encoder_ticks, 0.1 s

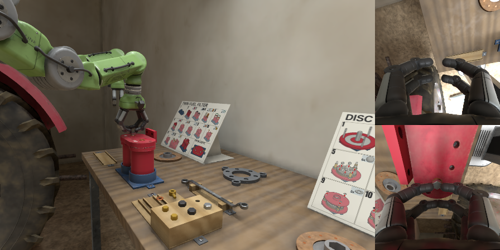R joints -33 7 43 56 142 127 -15, 476 100 959, -1 14 -99, -100 -8 0, 11, tips 19 -14 131, 18 13 131, -18 5 130, -18 -6 129. L joints 30 14 60 31 50 -135 96, 529 459 1032, 0 0 -100, -24 -97 0, 15, tips 19 15 131, 18 -16 131, -18 -15 131, -18 16 131. Torso joints 823. Base. Camera 195 -734 1109, 54 83 -14, 84 -54 2
1670,2125,2535,2689,3663,3497,1879,11,19,-14,131,18,13,131,-18,5,130,-18,-6,129,2391,2213,2731,2406,2620,514,3145,15,19,15,131,18,-16,131,-18,-15,131,-18,16,131,823,0,0,2048

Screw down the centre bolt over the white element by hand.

1662,2127,2490,2752,3643,3474,2234,0,18,-7,127,19,2,125,-18,-3,124,-18,2,125,2391,2212,2733,2407,2620,514,3146,15,19,16,131,18,-16,131,-18,-15,131,-18,16,131,823,0,0,2048
